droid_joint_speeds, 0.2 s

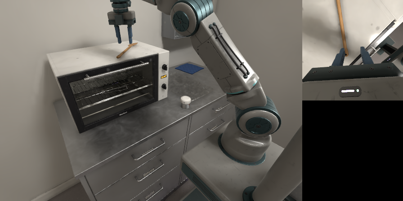R joints -32 36 -31 46 14 99 54, 627 171 1294, 6 -6 -100, -71 -70 0, 44. Torso joints 574. Camera -58 503 1444, 69 -48 -55, -58 -81 -2

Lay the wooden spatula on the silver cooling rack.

[0.04, 0.12, 0.02, -0.07, 0.04, -0.04, 0.02, 0.63, -0.001]
